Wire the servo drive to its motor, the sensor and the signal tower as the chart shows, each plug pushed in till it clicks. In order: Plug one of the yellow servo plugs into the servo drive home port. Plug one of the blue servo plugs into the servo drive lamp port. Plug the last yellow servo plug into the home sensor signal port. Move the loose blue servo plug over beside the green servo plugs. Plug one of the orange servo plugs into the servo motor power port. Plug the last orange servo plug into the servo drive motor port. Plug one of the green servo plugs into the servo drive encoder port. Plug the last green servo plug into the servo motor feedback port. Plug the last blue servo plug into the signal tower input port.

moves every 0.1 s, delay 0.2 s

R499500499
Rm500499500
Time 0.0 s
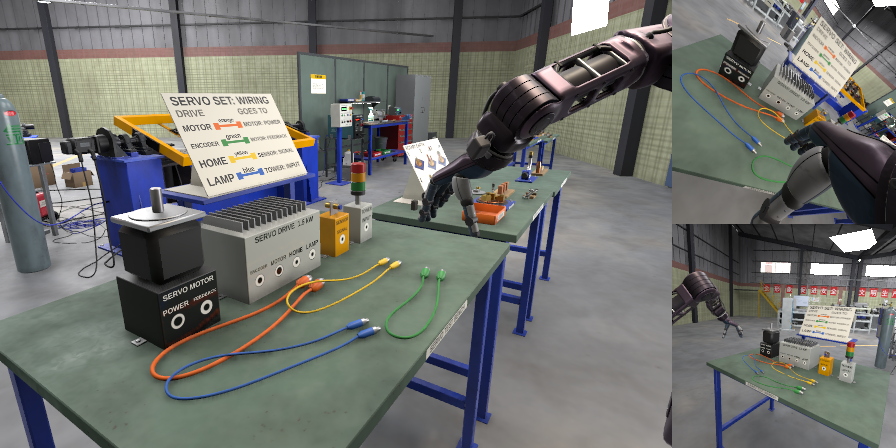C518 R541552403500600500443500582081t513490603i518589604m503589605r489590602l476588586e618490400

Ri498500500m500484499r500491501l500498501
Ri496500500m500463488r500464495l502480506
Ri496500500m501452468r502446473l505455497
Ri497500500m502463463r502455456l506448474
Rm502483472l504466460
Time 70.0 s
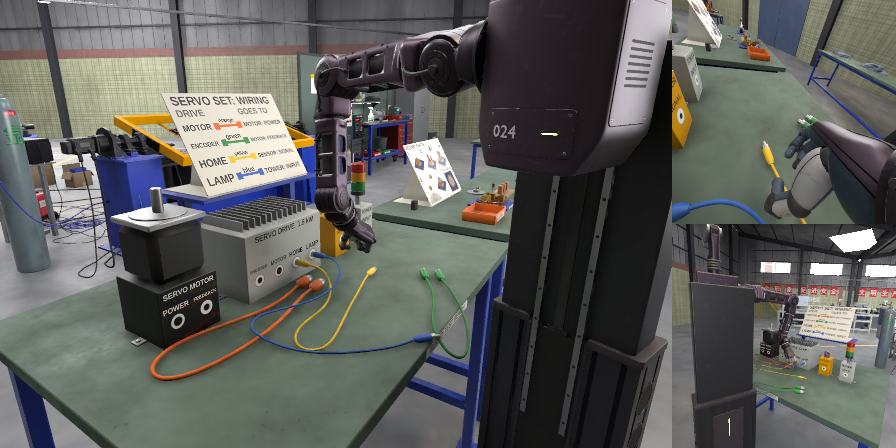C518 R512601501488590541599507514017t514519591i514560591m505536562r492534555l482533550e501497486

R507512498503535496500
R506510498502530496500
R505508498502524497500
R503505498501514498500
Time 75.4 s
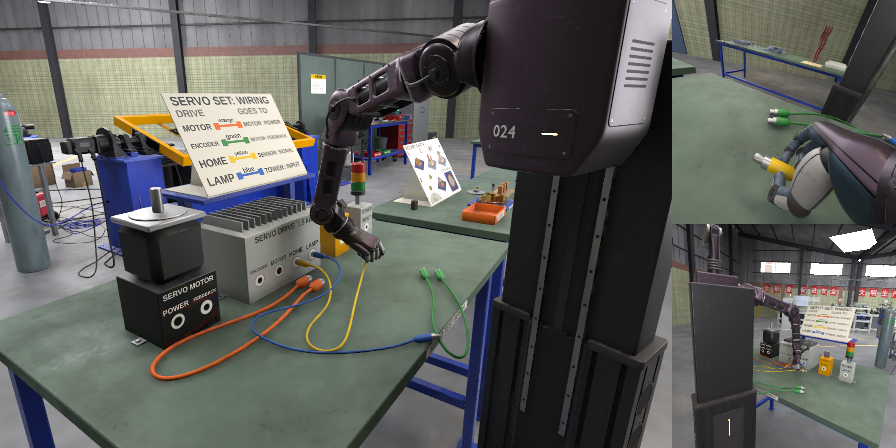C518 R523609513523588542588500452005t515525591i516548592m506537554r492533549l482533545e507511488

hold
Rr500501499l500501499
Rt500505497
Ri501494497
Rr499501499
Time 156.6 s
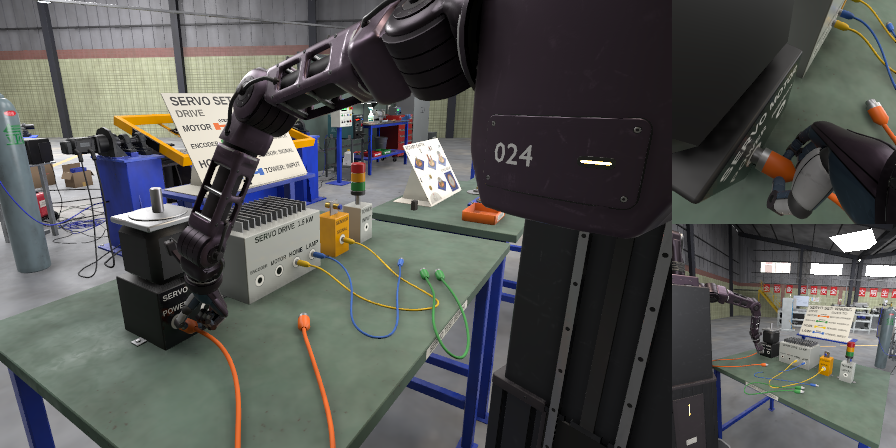C518 R426612426446582481550549571011t513521591i515553593m506537552r492536547l482535543e471506419

R495498500500502500500t502520489i505477483
R493498501500502500500i505476483
R493498501500502501500t502520489
R493498501500502501500
R491498502500502501500
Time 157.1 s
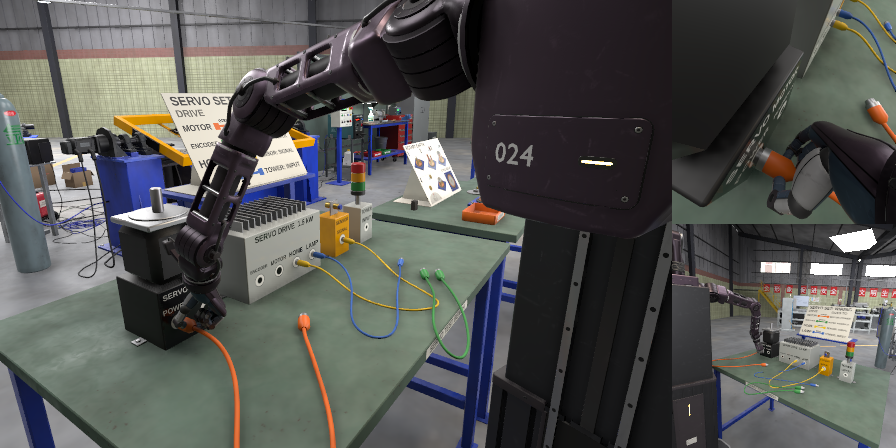C518 R425611426446582482551549570011t513522591i515553593m506537552r492536547l482535543e470507419

R490498503
R490498503501501500500
R491499502
hold
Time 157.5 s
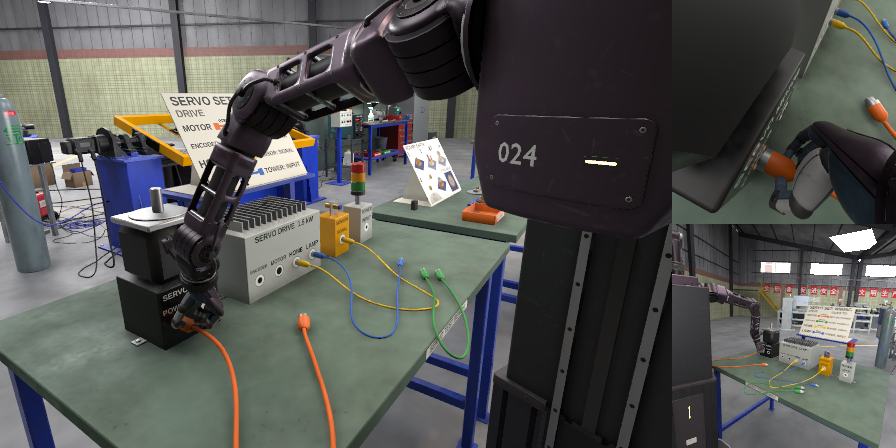C518 R424611427445582483553550569010t511523591i515554593m506537552r492536547l482535543e470507418

hold
hold
hold
R497498500500498501500
R500499499500496501500
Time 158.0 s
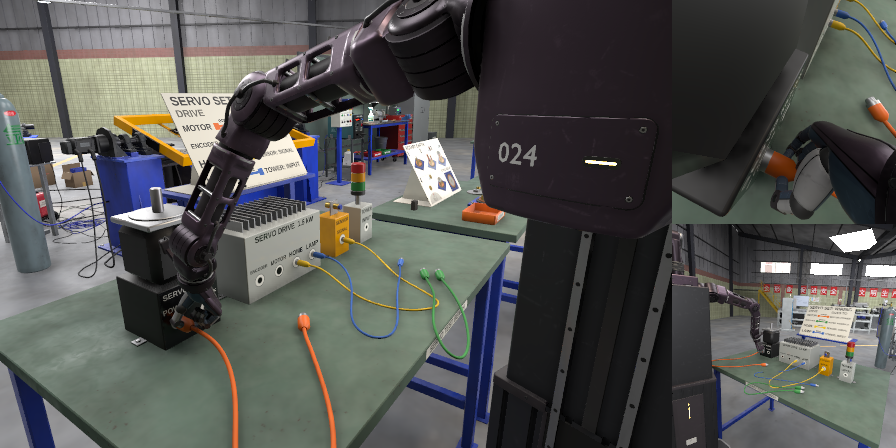C518 R423611427446582484554549569010t510523591i515555593m506537552r492536547l482535543e470508417

R503499498500496500500
R505499497500496500500
R505499497
R504499498
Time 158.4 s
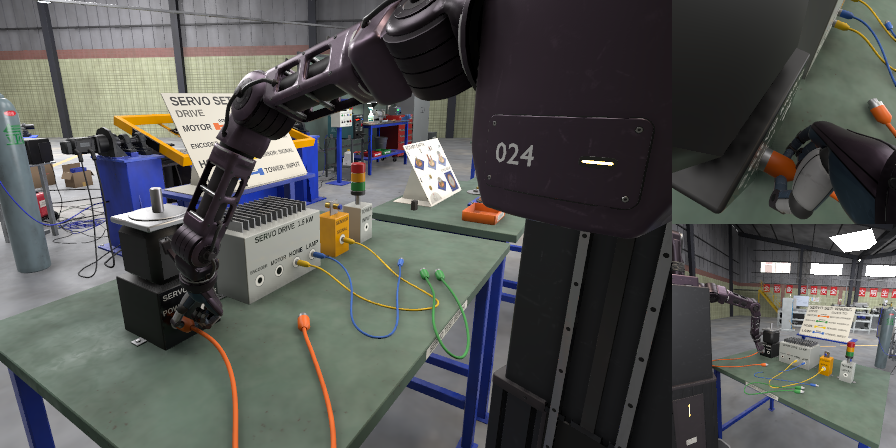C518 R424611427446582482551549570010t512523591i515554593m506537552r492536547l482535543e470507418

R501499499
R499499501t501516493i503480488
Rt501506498i501492497
Rt500499500i500501500
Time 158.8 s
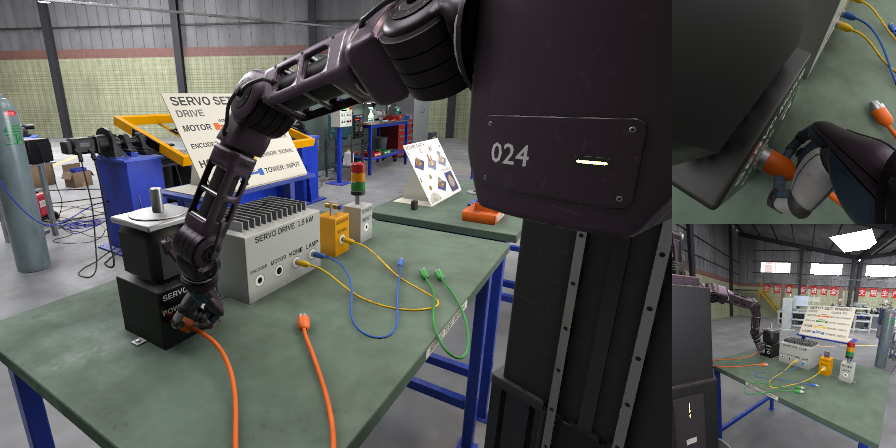C518 R424612427446582481550549571010t514523591i515554593m506537552r492536547l482535543e470507419

Rt500497500i500503500
Rt500495500i500504499
Rt499490499i498512498m500499504r500498502l500499501
Rt499489499i498510498m500499505r500499503l501498503
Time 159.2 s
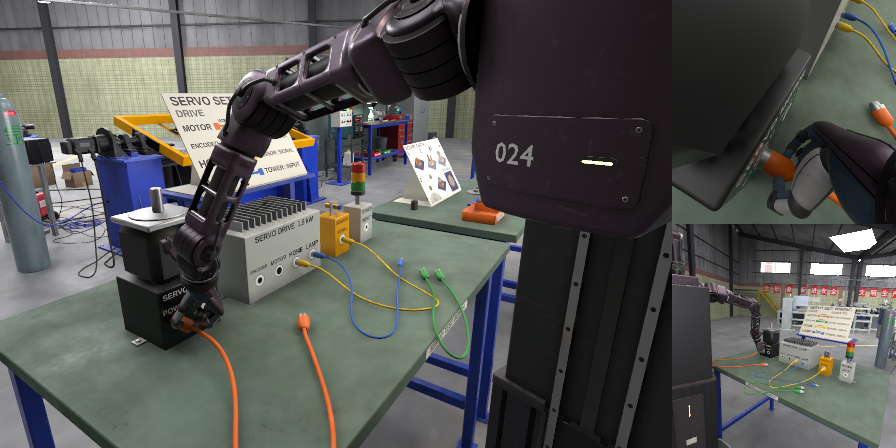C518 R424611427446582481550549571013t513521592i515556594m506537552r492536547l482535543e470507419

Rt500496499i498506499m500500505r500498506l500498505
Rt501501499i500500499m500500505l500499503
Rm500500505r500500503
Rt501502500i500499500r500500502l501500501
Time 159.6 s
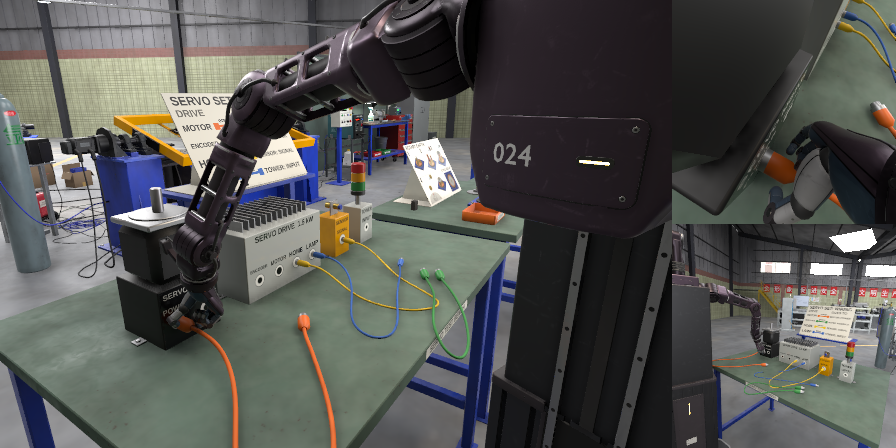C518 R424611428446582481550549571028t512511591i513566592m506537557r492534552l482533547e470507419

Rr500500502
Rm500500502l500500501
Rl500500502
R501496498
R503490497
